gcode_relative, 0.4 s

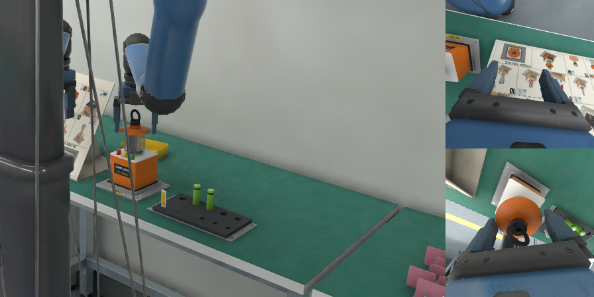R 390 148 179, 0 0 -100, 61 -79 0, 90. L 327 378 191, 0 0 -100, 4 100 0, 80. Base. Camera -966 -957 765, 80 49 -34, 54 -84 7

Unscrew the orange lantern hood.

T1 G91 G1 X-0.2 Y-0.2 Z-0.4 A0.0 B0.3 C-6.5 S94.0
